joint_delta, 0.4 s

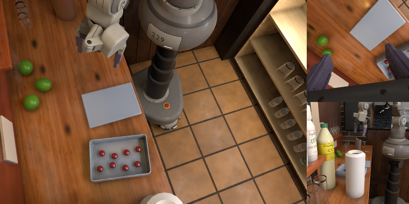R joints 3 18 -7 117 -8 40 -12, 455 -95 273, 7 -14 -99, -13 98 -15, 94. Torso joints 335. Camera 759 147 834, -40 -7 -91, -43 90 12

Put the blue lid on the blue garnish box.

R345516420573247369678500
